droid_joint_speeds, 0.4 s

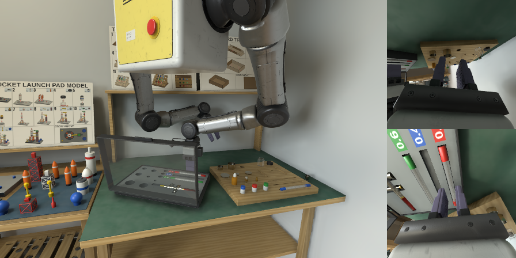R joints 46 -2 -116 92 43 -75 -8, 204 104 66, 0 0 -100, 87 50 0, 19. L joints 9 15 -11 93 51 -91 74, 450 174 141, 0 -57 -82, 86 -42 29, 26. Torso joints 716. Base. Camera -369 -477 422, 69 69 -22, 71 -70 2

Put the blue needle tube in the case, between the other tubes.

[0.11, 0.63, 0.33, 0.67, -0.01, -0.26, 0.92, 0.74, 0.00, 0.00, 0.00, 0.00, 0.00, 0.00, 0.00, 0.72, 0.001, 0.000, 0.000, 0.000]
